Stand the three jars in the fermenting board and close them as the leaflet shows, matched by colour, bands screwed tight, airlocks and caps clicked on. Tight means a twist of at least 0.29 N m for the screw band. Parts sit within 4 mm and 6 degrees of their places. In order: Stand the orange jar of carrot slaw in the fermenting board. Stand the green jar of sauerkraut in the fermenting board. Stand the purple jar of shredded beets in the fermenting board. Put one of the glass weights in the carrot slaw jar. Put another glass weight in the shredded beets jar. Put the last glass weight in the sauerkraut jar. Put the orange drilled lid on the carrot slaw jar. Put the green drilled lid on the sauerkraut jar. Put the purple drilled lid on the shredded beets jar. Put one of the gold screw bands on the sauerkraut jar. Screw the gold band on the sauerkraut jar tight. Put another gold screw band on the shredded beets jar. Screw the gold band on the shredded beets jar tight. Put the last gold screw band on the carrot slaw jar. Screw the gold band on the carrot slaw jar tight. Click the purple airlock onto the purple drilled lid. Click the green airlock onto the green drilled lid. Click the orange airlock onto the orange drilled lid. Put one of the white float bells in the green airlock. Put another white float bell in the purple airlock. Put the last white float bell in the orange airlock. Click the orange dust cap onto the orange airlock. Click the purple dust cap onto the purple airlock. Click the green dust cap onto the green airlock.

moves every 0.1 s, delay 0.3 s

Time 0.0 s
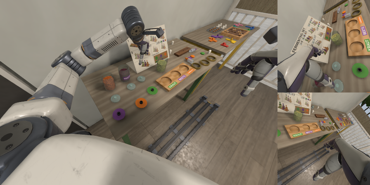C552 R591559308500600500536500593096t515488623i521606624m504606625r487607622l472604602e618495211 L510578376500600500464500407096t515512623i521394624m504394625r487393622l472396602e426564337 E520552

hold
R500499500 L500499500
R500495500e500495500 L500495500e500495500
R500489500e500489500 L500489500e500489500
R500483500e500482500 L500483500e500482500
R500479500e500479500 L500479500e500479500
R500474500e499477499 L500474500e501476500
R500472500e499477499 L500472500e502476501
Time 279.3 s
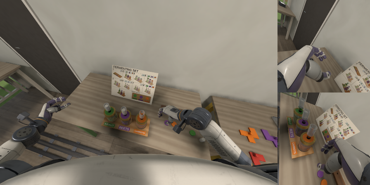C552 R549644304486599496448496586040t515520625i524574625m507574625r490540566l479539559e616613223 L387624329557534574579500439045t515483625i523423625m506424625r490460566l478461560e375584201 E500552

R555525486498506502500e515462468
R555525486498506502500e511465474
R555525486498506502500e509468479
R554525486499505502500e506474483
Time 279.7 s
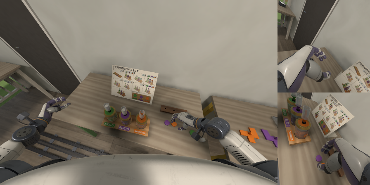C552 R570653299482598496456496590040t515520625i524574625m507574625r490540566l479539559e624596207 L387624330557534574579500439045t515483625i523423625m506424625r490460566l478461560e374584201 E500552

R555524486499505502500e503481487
R555525486499506502500e498491487
R555524486498506502500e493501488
R554524486498506502500e490509490
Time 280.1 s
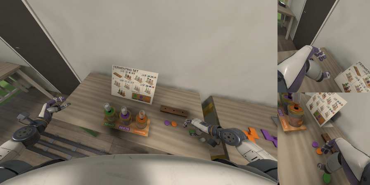C552 R589661293479598496462496592040t515520625i524574625m507574625r490540566l479539559e627585200 L387624330557534574579500439045t515483625i523423625m506424625r490460566l478461560e375584201 E500552

R552523486499505502500e489514494
R543519489499504502500e491514497
R532515492500503501500e494511500
R518508496500502500500
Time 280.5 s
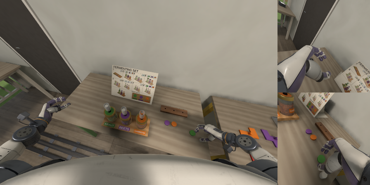C552 R613672287475597496470496595040t515520625i524574625m507574625r490540566l479539559e623588196 L387624330557534574579500439045t515483625i523423625m506424625r490460566l478461560e375584201 E500552

hold
hold
hold
hold
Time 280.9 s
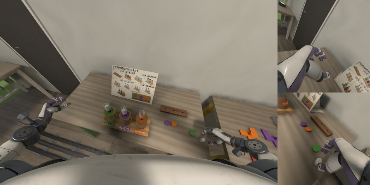C552 R619675285474597497473496596040t515520625i524574625m507574625r490540566l479539559e621591196 L387624330557534574579500439045t515483625i523423625m506424625r490460566l478461560e374584201 E500552

R499511499499500500500
R498520499
R498524499
R500520500500500500500
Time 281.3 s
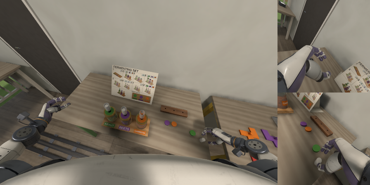C552 R619676285474597496472497596040t515520625i524574625m507574625r490540566l479539559e622591196 L387624330557534574579500439045t515483625i523423625m506424625r490460566l478461560e374584201 E500552

R500513500
R500505500
hold
hold
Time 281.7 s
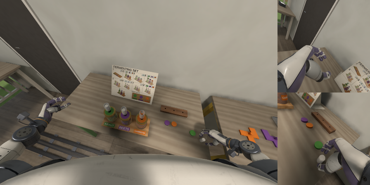C552 R619684285474596496473497596040t515520625i524574625m507574625r490540566l479539559e619597199 L387624330557534574579500439045t515483625i523423625m506424625r490460566l478461560e374584201 E500552

hold
Rt500506500i500495500m500495500
hold
Rt500506500i500495500m500495500
Rt500505500i500495500m500495500
Rt500504500i500495500m500495500
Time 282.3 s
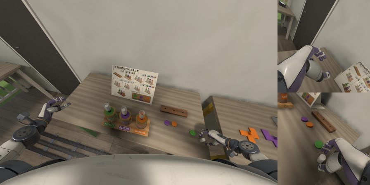C552 R619684285474597496473497596032t515524625i524571625m507571625r490540566l479539559e619597199 L387624330557534574579500439045t515483625i523423625m506424625r490460566l478461560e374584201 E500552

Rt500505500i500495500m500495500
Rt500505500i500494500m500495500
Rt500505500i500494500m500494500
Rt500499500i500494500m500499500
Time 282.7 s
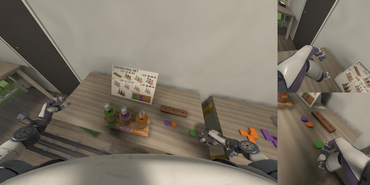C552 R619684285474597496473497596022t515528625i524566626m507566625r490540566l479539559e619597199 L387624330557534574579500439045t515483625i523423625m506424625r490460566l478461560e374584201 E500552

Rt500505498i499498499m500498498
Rt500509497i499498499m499497498r500500498l500501498
Rt500509498i499500499r500500497l501500497
Rt500506498m500498499l501500497
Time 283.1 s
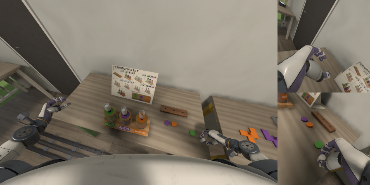C552 R619684285474597496473497596019t515528625i524561626m507563626r490540566l479539559e619597199 L387624330557534574579500439045t515483625i523423625m506424625r490460566l478461560e374584201 E500552

Rt501505499i500498499r500500497l501500498
Ri500497499m500497499r500501498l500501498
Rr500501498
R499496500
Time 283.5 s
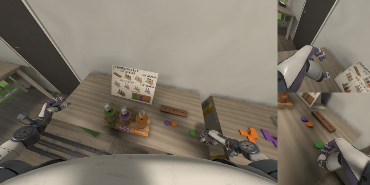C552 R619684285474597496473497596018t515531624i524563626m506564625r490540563l479539557e619597199 L387624330557534574579500439045t515483625i523423625m506424625r490460566l478461560e374584201 E500552

R496489501
R487480504500498500500
R475474507500496500500
R463471510500495500500e513479501
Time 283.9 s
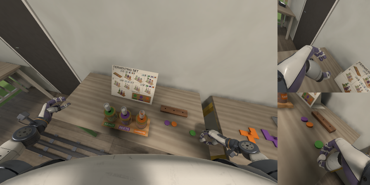C552 R618683285474597496473497596018t516530624i524562625m506563625r490541561l479540555e620596198 L387624330557534574579500439045t515483625i523423625m506424625r490460566l478461560e374584201 E500552

R456470512500494500500t500506498r500500499e515479506
R452471514500494501500l500500499e516481511
R451472514500493501500t500507498
R450474514500493501500i499497499r500501499
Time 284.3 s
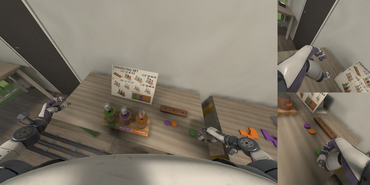C552 R605671289475597494466497594018t515530624i524562625m506563625r490541561l479540555e624588198 L387624330557534575579500439045t515483625i523423625m506424625r490460566l478461560e375584201 E500552

R451474514500493500500
R450474514500494500500t500506499
R450474514500494500500
R449474514500493501500
